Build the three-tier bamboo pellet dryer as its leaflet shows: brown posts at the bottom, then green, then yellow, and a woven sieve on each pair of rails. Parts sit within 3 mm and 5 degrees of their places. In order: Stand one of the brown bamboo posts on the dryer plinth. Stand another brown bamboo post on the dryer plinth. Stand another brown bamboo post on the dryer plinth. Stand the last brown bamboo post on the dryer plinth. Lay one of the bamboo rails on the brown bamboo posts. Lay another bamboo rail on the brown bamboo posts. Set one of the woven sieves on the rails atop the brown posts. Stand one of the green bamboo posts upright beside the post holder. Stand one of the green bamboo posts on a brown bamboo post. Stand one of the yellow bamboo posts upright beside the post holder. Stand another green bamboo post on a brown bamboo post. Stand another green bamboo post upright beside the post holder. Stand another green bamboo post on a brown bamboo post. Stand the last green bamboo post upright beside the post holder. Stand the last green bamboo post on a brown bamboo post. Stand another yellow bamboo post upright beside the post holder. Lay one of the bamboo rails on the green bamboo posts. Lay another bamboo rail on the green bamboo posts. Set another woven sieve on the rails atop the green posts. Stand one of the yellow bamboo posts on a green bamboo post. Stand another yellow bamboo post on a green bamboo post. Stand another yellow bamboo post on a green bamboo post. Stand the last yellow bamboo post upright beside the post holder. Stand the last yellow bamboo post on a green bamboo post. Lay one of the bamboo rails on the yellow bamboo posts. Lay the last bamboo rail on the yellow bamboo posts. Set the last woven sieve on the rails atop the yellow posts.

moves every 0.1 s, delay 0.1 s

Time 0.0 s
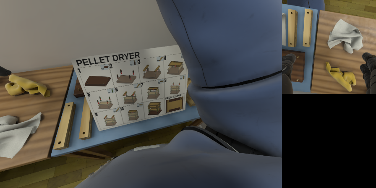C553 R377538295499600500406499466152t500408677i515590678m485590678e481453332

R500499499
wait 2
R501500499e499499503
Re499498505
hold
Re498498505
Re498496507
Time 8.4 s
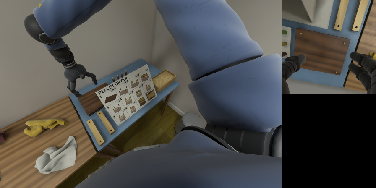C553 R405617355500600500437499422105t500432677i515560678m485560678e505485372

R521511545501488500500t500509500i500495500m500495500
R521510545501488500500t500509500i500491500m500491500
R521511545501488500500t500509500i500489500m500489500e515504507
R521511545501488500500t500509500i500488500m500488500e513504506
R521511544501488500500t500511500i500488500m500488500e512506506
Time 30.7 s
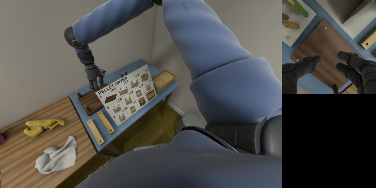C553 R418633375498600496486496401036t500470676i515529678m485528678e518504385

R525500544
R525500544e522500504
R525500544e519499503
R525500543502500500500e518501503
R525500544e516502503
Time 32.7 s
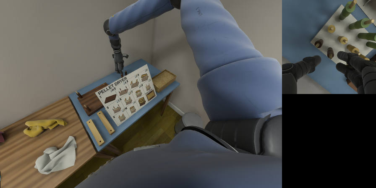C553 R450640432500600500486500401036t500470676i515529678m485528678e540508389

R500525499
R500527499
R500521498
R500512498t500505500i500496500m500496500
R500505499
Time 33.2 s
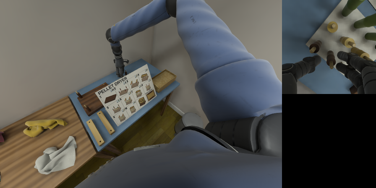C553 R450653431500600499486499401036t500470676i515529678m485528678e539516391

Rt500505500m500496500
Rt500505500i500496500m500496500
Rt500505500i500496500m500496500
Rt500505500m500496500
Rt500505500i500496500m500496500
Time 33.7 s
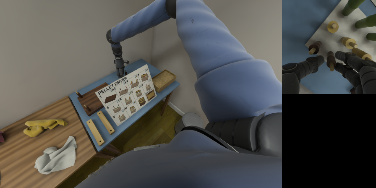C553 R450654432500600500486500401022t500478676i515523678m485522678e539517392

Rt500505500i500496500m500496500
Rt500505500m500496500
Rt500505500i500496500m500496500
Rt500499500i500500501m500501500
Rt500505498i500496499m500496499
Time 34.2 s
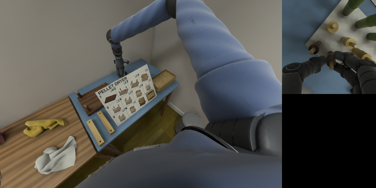C553 R450654432500600500486500401012t500484677i515519678m485518678e539517392

Rt500513494i500490496m500490496
Rt500521490i500485493m500484493
Ri500485494
Ri500485494m500485494
hold
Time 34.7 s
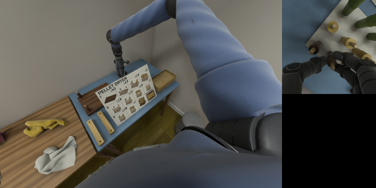C553 R450654432500600500486500401008t500486675i515517677m485516677e539517392

R500497498
R500491498
R498485498e495492498
R492485495
R483488490500500499500
R473490484
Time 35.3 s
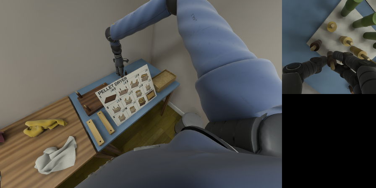C553 R448649431499600500486500401008t500486675i515517677m485516677e538513391

R465489480499500499500
R460489477
R457490476499500499500e461501493
R457491475499500499500e458502492
R457491476499500499500e460503491
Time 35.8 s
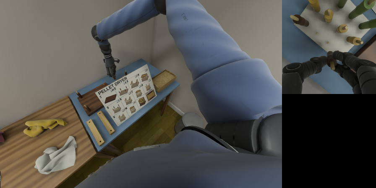C553 R432645422501600499486499401008t500486675i515517677m485516677e523512388

R458492476e460503490
R461494477499500499500
R468496481
R476499486
R487503492
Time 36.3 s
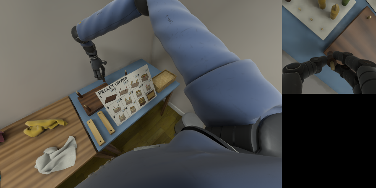C553 R409641409503600497486497401008t500486675i515517677m485516677e504513383

R495505496
hold
R499499499
Rt500518492i500484494m500486495
hold
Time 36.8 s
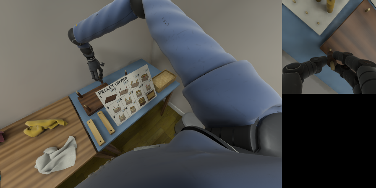C553 R406643407503600496486497401008t500486675i515517677m485516677e501515382

R500499499
R502500499
R503501498499500500500
R504502498
R504502498
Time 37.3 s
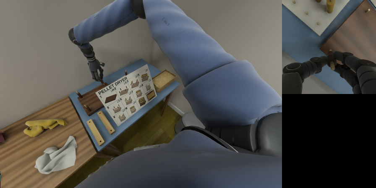C553 R406644407503600496486496401008t500486675i515517677m485516677e502515382

R503502498
R502503498
R502503498
R501504498
R500504498
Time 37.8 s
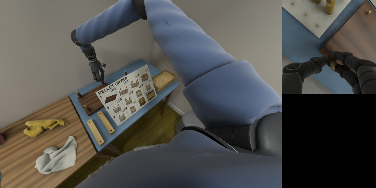C553 R408646406503600496486496401008t500486675i515517677m485516677e503516383

R500504499
R500503499
R500504498
R499504498
R499504499
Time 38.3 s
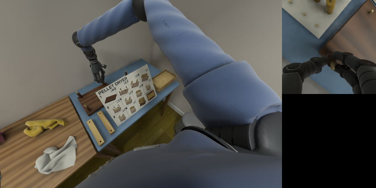C553 R408649406503600495486496401008t500486675i515517677m485516677e503518383

R500503499
R500503499
hold
hold
Rt500511495i500489496m500491497
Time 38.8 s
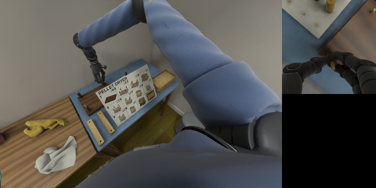C553 R408650407503600496486496401008t500487675i515517677m485516677e503519384

R499501498t500503499i500497499m500498499
Rt500499500i500501500m500501500
R500501499t500498500i500502500m500503500
Rt500497500i500503500m500504500
Rt500493500i500505500m500505500
Rt500486500i500512500m500512500
Ri500510501m500509501
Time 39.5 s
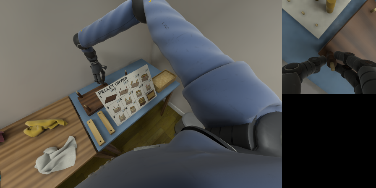C553 R408651406503600495486496401016t500482676i515521678m485520677e503519384

Rt500492501i500504501m500506501
R499497499
R499489499i500498500
R500478499
R502468500e502480496
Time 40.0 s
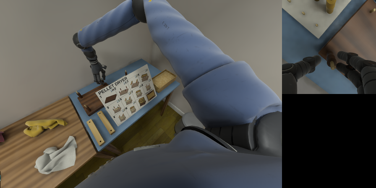C553 R408649406503600496486496401036t500470677i515529679m485529678e503518383

R506463502
R516469510
R526481517501500500500
R535492522
R541498526
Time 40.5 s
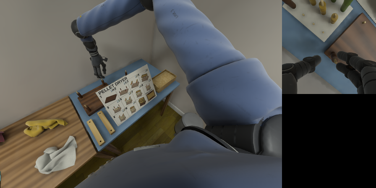C553 R415634411502600497486497401036t500470677i515528678m485529678e511508384

R543500527501500500500e533498507
R542500527e533498506
R542500526501500501500e532500506
R542501526501500501500
R542501526
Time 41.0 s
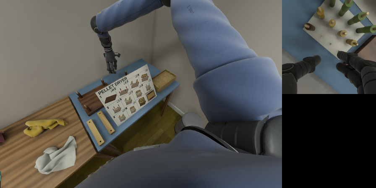C553 R438634426501600498486498401036t500470677i515528678m485529678e530505387

R540501526501500500500
R533503521502500500500
R525506515
R514509508e511517505
R504510502e506522506
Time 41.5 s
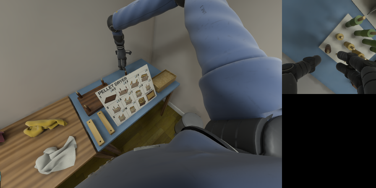C553 R457637439500600500486500401036t500470677i515528678m485529678e545507389

R500507499
hold
hold
hold
R500507499
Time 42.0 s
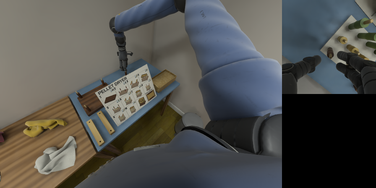C553 R459640440500600500486500401036t500470677i515528678m485529678e547511391

R499517499
R499525499
R499526499
R500521498
R500513498t500505500i500495500m500496500
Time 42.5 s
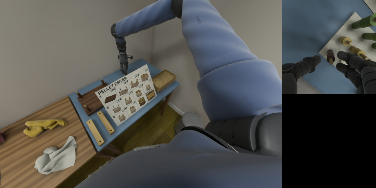C553 R458650440501600500486500401036t500470677i515528678m485529678e545518392

R500507498t500506500i500494500m500495500
Rm500495500
R499499499t500506500i500494500m500495500
Rt500506500i500494500m500495500
Rt500506500i500494500m500495500
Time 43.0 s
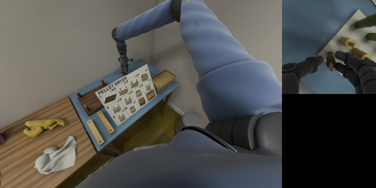C553 R459654440500600500486500401024t500476677i515522678m485523678e545521393

Rt500506500i500494500m500495500
Rt500506500i500494500m500495500
Rt500503500i500494500m500495500
Rt500505498i500496498m500496498
Rt500513494i500491496m500490496
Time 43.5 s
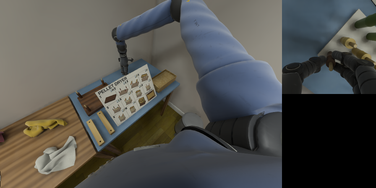C553 R458654440500600500486500401012t500483678i515515679m485518679e545521393

Rt500520490i500486493m500485493
Rt500521489i500485493m500484493
Rm500482493
Rt500520491
Rt500519491
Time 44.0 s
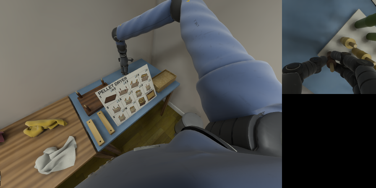C553 R458654440500600500486500401007t500486676i515513677m485518678e545521393

R500497499
R500490499
R499482498e500491498
R495474494e499486497
R491470488e496486497
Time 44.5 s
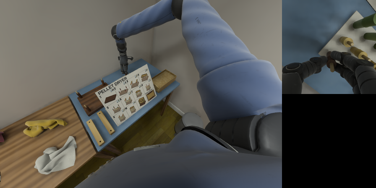C553 R458649440500600500486500401007t500486676i515513677m485518678e546518392

R482472478e493486496
R474478468499500500500e488491497
R468486463e483496498
R467493461499500500500e480500499
R468498459e479502499
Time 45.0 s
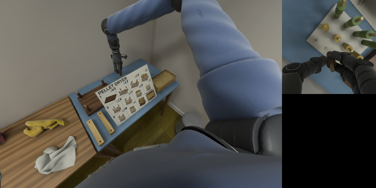C553 R446638425500600500486500401007t500486676i515513677m485518678e542511390

R469500458498500500500e479504499
R471500456e481505499
R475501455e484505499
R482501453499500501500e490505500
R488501450e493503500
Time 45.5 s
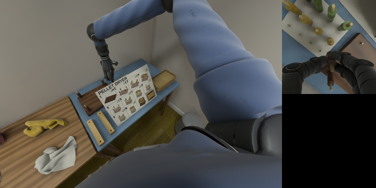C553 R431639402500600498486498401007t500486676i515513677m485518678e532511389

R498501450
R506501452498500500500
R510502460
R509503470
R505506481
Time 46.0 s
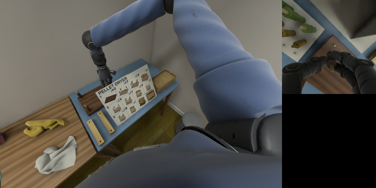C553 R433640378499600497486497401007t500486676i515513677m485518678e532512390

R501507492t500519492i500487495m500481492
R500505497499500500500
hold
hold
hold
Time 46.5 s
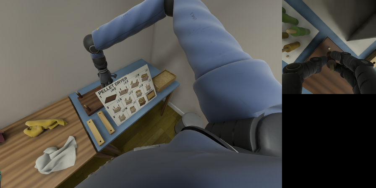C553 R434643375499600496486496401007t500486676i515513677m485518678e533515390

R501499499
R502500499e502499500
R504501499
R504501499
R504501499
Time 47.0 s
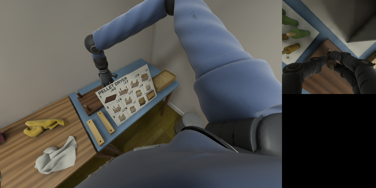C553 R435644375499600496486496401007t500486676i515513677m485518678e534514391

R504501499
R504502498
R503503498
R501503499
R500504499
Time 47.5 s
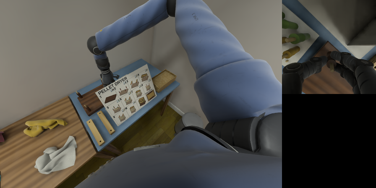C553 R438646375499600496486496401007t500486676i515513677m485518678e536515391

R500505499
R500505499
R499504498
R499504498
R500504499
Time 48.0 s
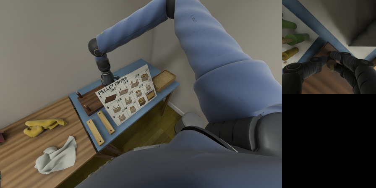C553 R437649375499600496486496401007t500486676i515513677m485518678e536517391

R500505499
hold
R499501499
hold
hold
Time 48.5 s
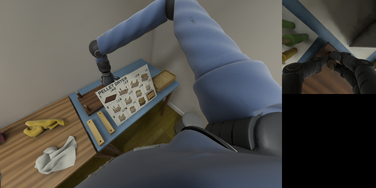C553 R437650375499600496486496401007t500486676i515513677m485518678e535519392

R500500499t500509496i500493498m500490496
R500499499t500501500i500499500m500499500
Rt500498500i500501500m500501500
Rt500497500i500503500m500502500
Rt500497500i500504500m500503500
Rt500491500i500510500m500507500
Rt500486500i500515500m500513499
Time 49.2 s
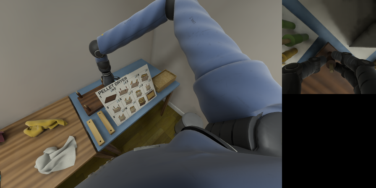C553 R438650375499600496486496401014t500482676i515516678m485521678e535519392

Rt500489500i500512500m500509500
Rt500494500i500507500m500503500
R499498498t500499500
R499490499
R499479499
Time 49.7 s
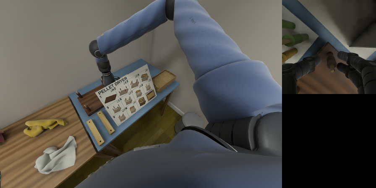C553 R438650375499600496486496401037t500470676i515529678m485530678e535518392

R497468498e503481496
R493462495501501500500t500498500i500502500m500502500e499476494
R482467490501504499500e487482494
R471479486500506499500t500496500i500503500m500504500e473492494
R460489482500508499500t500496500i500504500m500504500e463499494
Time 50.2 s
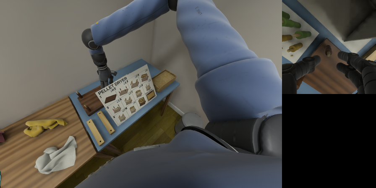C553 R434635373498600497483497401039t500469677i515530678m485530678e534509389

R454495479500509499500e456504493
R453499476500510499500t500496500i500505500m500504500e453507491
R453498475501510500500
R461498472501510500500t500496500i500504500m500504500
R473497467501510500500m500503500
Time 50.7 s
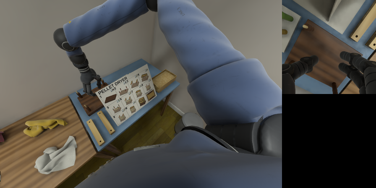C553 R413632363500600497468497405048t500464677i515535678m485535678e511509384

R490498459501510500500
R504498452501510500500e490502497
R512498450501510500500e492492495
R514497449500510500500e491482491
R514498448500510500500e490488492
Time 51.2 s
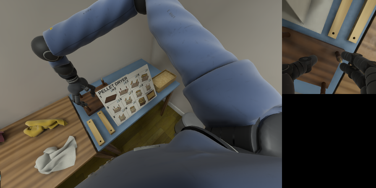C553 R407632339500600499449499414055t500461677i515538678m485538678e500509380

R514498449500509499500e488498494
R514498450500509499500e486504495
R514498450500510499500e485504495
R515500450500510499500e483504494
R514502452500509499500e480506492
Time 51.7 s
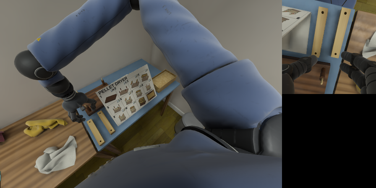C553 R415631312499600500434500425055t500461677i515538678m485538678e493506376

R511511461500507500500e481513494
R507523472499505500500e483520497
R504533485
R501538494
R501533498500500500500
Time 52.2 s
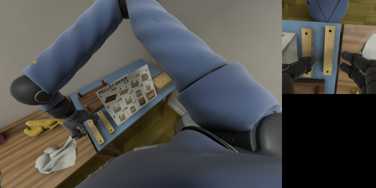C553 R421640295500600500425500434055t500461677i515538678m485538678e482514373

R500522499
R500511498
hold
R500499499
hold
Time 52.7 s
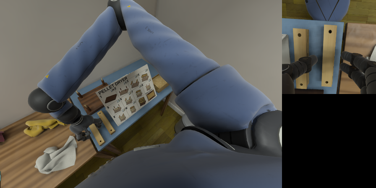C553 R421652294500600500425500434055t500461677i515538678m485538678e479523373

hold
R499505500
R499513500500501500500
R499518499
R500519499e496513499
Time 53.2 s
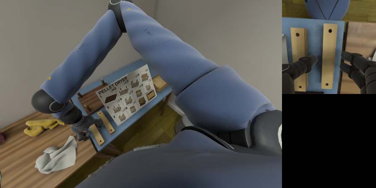C553 R421655295500600500425500434055t500461677i515538678m485538678e479525373

R500516499
R500512498t500503500i500497500m500496500
R500506499t500505500i500495500m500495500
R500502499m500495500
Rt500505500i500496500m500495500
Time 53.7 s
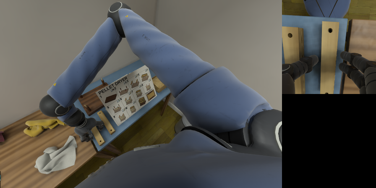C553 R421662295500600500425500434048t500464677i515535678m485535678e477530373

Rt500505500i500496500m500495500
Rt500505500i500496500m500495500
Rt500505500i500496500m500495500
Rt500505500i500496500m500495500
Rt500505500i500496500m500495500
